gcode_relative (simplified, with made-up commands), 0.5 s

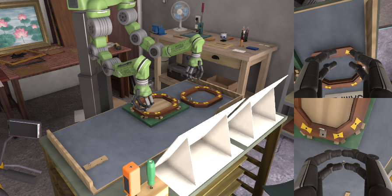R 424 -408 982, 0 -1 -100, 96 -27 1, 0, tips 19 -8 130, 18 5 130, -18 10 131, -18 -9 131. L 608 102 985, 0 0 -100, 67 75 0, 32, tips 19 24 146, 18 -24 147, -18 -24 147, -18 24 147. Base. Camera 835 -1450 1633, -31 83 -46, 94 34 -2

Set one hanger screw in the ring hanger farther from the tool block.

T1 G91 G1 X34.6 Y128.5 Z-0.2 A0.0 B0.2 C1.7 S0.0
T2 G91 G1 X0.0 Y0.3 Z0.0 A0.0 B0.0 C0.0 S32.3
